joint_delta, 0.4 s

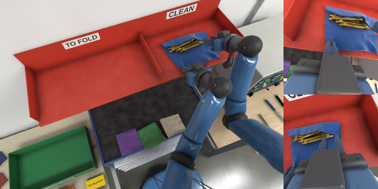R joints 14 34 117 11 -100 -7, 661 -321 387, 78 -1 -62, -1 -100 0, 26. L joints -49 37 99 -37 -93 31, 583 -162 355, 81 -1 -59, -2 -100 0, 4. Torso joints 844. Base. Camera 244 177 991, 42 -15 -90, -38 -93 -2

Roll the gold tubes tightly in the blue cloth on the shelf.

R485545402483524497500 L500500500500500500501 B500500500
